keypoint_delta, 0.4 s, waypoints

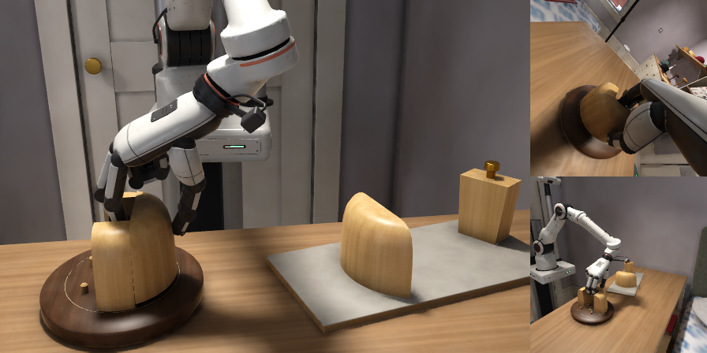R -161 339 751, -9 98 15, -99 -8 -12, 45, tips 20 32 177, 34 98 178, 9 99 178, -15 61 79, -31 60 72. Camera 449, 0 34 94, 100 1 0

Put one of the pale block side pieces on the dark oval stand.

R500502500504501500495500499t500498500i500502500m500502500r500500500l501499501
